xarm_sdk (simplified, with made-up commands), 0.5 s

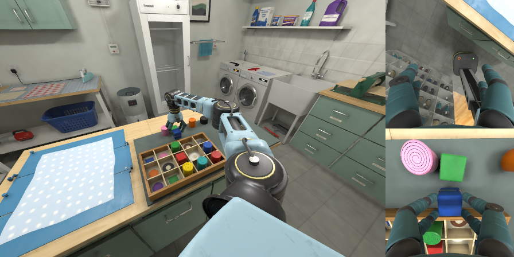R 512 -535 86, 0 0 -100, -51 -86 0, 41, tips 18 -28 130, 19 29 131, -19 29 131, -19 -28 131. L 383 285 339, 0 0 -100, 0 -100 0, 112, tips 19 66 131, 19 -66 131, -19 -66 131, -19 66 131. Base. Head -57 38. Camera 100 -74 584, 42 -66 -62, -84 -54 0
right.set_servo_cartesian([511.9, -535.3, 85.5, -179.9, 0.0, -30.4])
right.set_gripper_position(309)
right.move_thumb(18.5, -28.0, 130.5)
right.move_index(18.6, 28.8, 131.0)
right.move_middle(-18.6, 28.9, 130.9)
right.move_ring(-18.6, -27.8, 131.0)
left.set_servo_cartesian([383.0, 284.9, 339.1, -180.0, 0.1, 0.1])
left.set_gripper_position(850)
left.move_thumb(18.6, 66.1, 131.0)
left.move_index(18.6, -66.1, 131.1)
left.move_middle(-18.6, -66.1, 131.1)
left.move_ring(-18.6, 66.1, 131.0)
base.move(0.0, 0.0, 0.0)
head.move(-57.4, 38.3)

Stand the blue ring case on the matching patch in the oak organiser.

right.set_servo_cartesian([517.9, -439.6, 130.8, -179.9, 0.0, -30.4])
right.set_gripper_position(198)
right.move_thumb(18.5, -20.8, 129.4)
right.move_index(18.6, 15.8, 128.0)
right.move_middle(-18.6, 15.9, 127.9)
right.move_ring(-18.6, -14.8, 128.0)
left.set_servo_cartesian([382.7, 285.1, 339.2, -180.1, 0.1, 0.1])
head.move(-57.3, 38.3)
